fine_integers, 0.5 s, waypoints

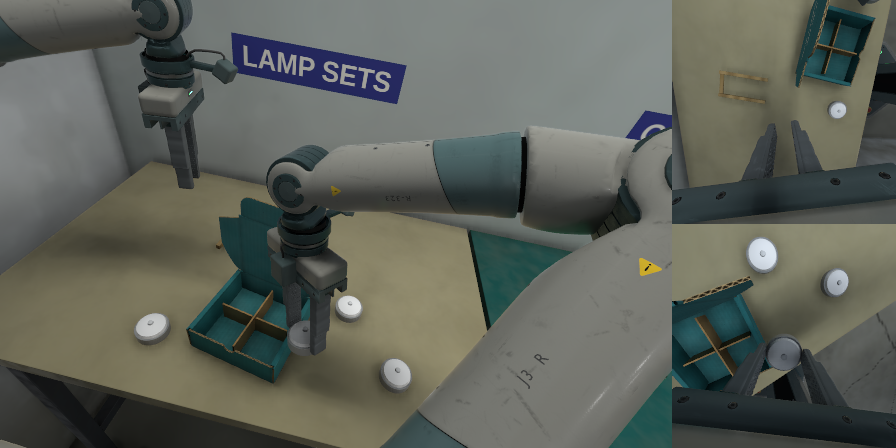R 380 -190 116, -15 -12 -98, -65 -74 19, 56. L 551 77 241, 1 0 -100, -98 -19 -1, 24. Camera 85 -230 585, 77 5 -63, 17 -98 13
38027,-19040,11552,27804,-10548,-1488,5623,55129,7718,24073,-24138,19952,-75,2413

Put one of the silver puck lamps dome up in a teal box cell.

38783,-11335,9414,25781,-13613,-1709,5447,52983,3341,23773,-20040,24171,-96,2413
